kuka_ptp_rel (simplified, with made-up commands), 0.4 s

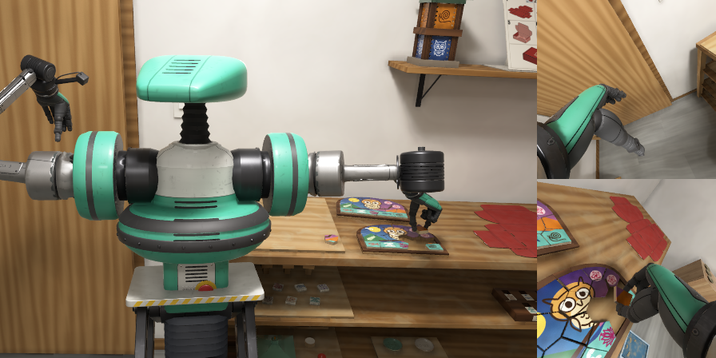R joints 78 114 -88 100 56 -60 83, 293 -711 70, 0 -1 -100, 17 -99 1, 16, tips 15 24 124, 15 65 126, 7 45 63, -10 43 56, -22 41 51. L joints 93 88 -50 115 88 -88 27, 447 373 329, 1 0 -100, -100 0 -1, 96, tips 15 12 123, 21 -106 124, 4 -106 125, -13 -107 122, -28 -104 102. Torso joints 216. Base. Camera -942 15 681, 93 -17 -33, -16 -99 5

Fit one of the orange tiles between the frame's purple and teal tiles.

R: PTP_REL {A1 -0.92, A2 -8.98, A3 0.03, A4 -13.75, A5 1.65, A6 -7.69, A7 10.85}
R: GRIP(0.8)
L: PTP_REL {A1 -0.01, A2 0.15, A3 -0.01, A4 0.02, A5 0.09, A6 0.09, A7 -0.08}
